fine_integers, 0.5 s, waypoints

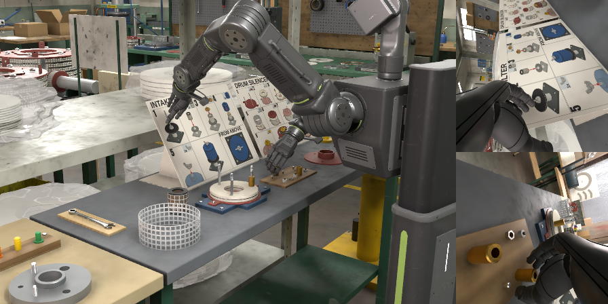R 445 21 30, 38 22 -90, -50 86 0, 35, tips 12 15 105, 17 63 106, 3 63 105, -10 64 102, -23 66 92. L 547 356 231, 44 34 -83, -60 80 0, 56, tips 13 -5 104, 18 -74 106, 3 -74 105, -10 -74 102, -23 -76 92. Base. Camera -868 1276 614, 75 -60 -28, -62 -78 1
44497,2088,2967,-7072,26065,1592,3525,1236,1536,10456,1747,6319,10555,344,6321,10545,-1045,6372,10235,-2331,6564,9197,54748,35588,23131,-8188,24376,2491,5598,1297,-512,10443,1755,-7375,10568,299,-7364,10516,-1029,-7372,10179,-2317,-7567,9150,0,0,0

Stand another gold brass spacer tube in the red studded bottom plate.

44502,2083,2984,-7073,26061,1585,1611,1294,2522,10412,1747,5263,10550,344,5350,10541,-1046,5406,10242,-2337,5625,9200,54757,35595,23124,-8186,24377,2496,5620,1297,-537,10444,1749,-7453,10567,302,-7377,10517,-1023,-7350,10170,-2309,-7574,9178,20,11,-1
